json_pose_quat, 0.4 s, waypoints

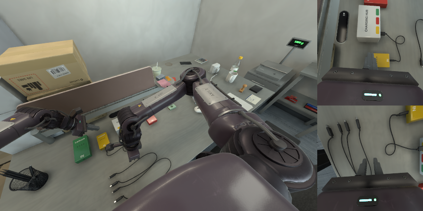R 355 -25 76, 2 17 -99, 99 -15 0, 20. L 600 90 106, -3 -57 -82, -100 5 0, 0. Base. Camera 123 -43 667, 57 -37 -74, -54 -84 0
{"right": {"position": [0.355, -0.025, 0.076], "rotation": [0.056, -0.755, -0.650, -0.064], "gripper": 0.020}, "left": {"position": [0.600, 0.090, 0.106], "rotation": [0.218, 0.656, -0.692, 0.208], "gripper": 0.000}, "base": [0.000, 0.000, 0.000]}

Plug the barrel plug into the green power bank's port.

{"right": {"position": [0.337, -0.023, 0.064], "rotation": [0.061, -0.706, -0.703, -0.059]}, "left": {"position": [0.600, 0.091, 0.105]}}
